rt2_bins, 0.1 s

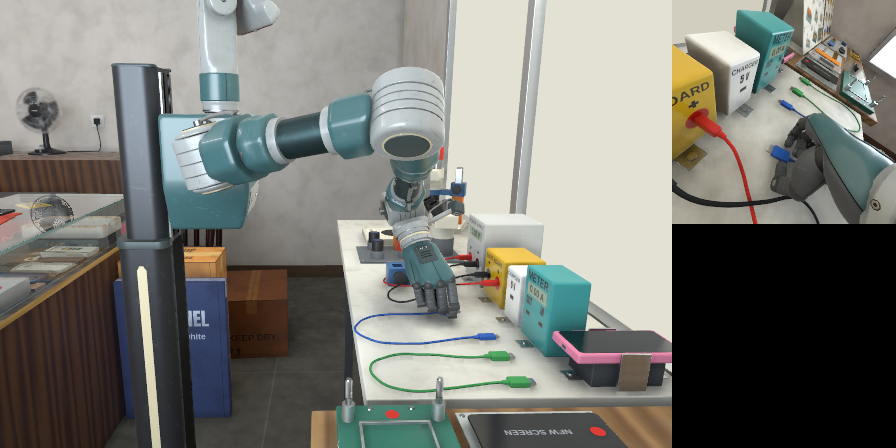R 475 -154 -1, 21 2 -98, 12 -99 0, 13, tips 17 27 106, 17 67 108, 6 43 74, -10 40 66, -22 39 59. Base. Camera 233 -970 358, 5 97 -22, 100 -5 1

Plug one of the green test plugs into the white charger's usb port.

0 127 122 136 128 127 126 234 128 127 128 128 128 128 128 128 128 128 128 128 128 128 128 128 128 128
